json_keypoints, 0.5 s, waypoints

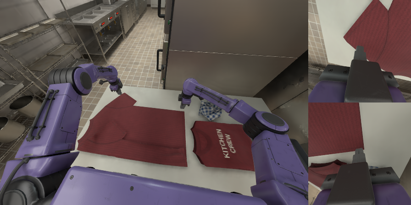R 583 -131 81, 0 0 -100, 100 3 0, 0. L 652 365 80, 10 0 -99, -99 -3 -10, 0. Base. Head 8 52. Camera 128 11 685, 61 9 -79, 14 -99 0
{"right": {"points": [583.0, -131.3, 201.4, 572.7, -131.6, 81.5, 592.6, -130.9, 81.4]}, "left": {"points": [639.7, 364.9, 199.3, 642.1, 365.1, 78.9, 661.9, 365.8, 81.0]}, "base": [0.0, 0.0, 0.000], "head": [0.140, 0.907]}

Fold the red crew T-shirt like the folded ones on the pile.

{"right": {"points": [580.9, -131.2, 202.7, 568.4, -131.6, 82.7, 593.2, -130.7, 82.7]}, "left": {"points": [637.6, 364.9, 200.7, 640.1, 365.2, 80.3, 660.3, 365.8, 82.4]}, "base": [66.2, 0.2, 0.010]}
